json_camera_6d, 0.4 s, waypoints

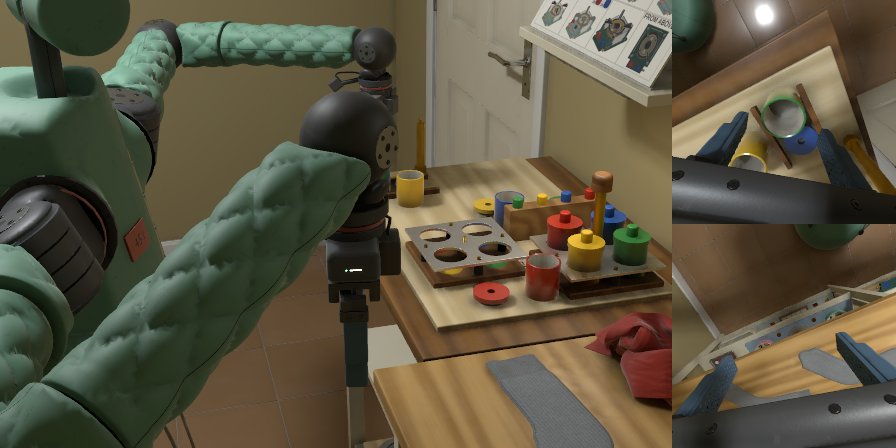R 18 114 888, 3 91 42, -1 -42 91, 110. L 85 -161 1886, 3 91 41, 47 -38 80, 77. Base. Camera 1603, -4 -91 -42
{"right": {"position": [0.018, 0.114, 0.888], "rotation": [-0.999, 0.036, 0.002, -0.013, -0.420, 0.908], "gripper": 0.110}, "left": {"position": [0.085, -0.161, 1.886], "rotation": [-0.884, -0.166, 0.438, 0.467, -0.380, 0.799], "gripper": 0.077}, "base": [0.000, 0.000, 0.000]}

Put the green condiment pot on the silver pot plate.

{"right": {"position": [0.018, 0.113, 0.888], "rotation": [-0.999, 0.036, 0.002, -0.013, -0.421, 0.907], "gripper": 0.110}, "left": {"position": [0.087, -0.119, 1.904], "rotation": [-0.883, -0.166, 0.439, 0.468, -0.380, 0.797], "gripper": 0.077}, "base": [0.000, 0.000, -0.001]}
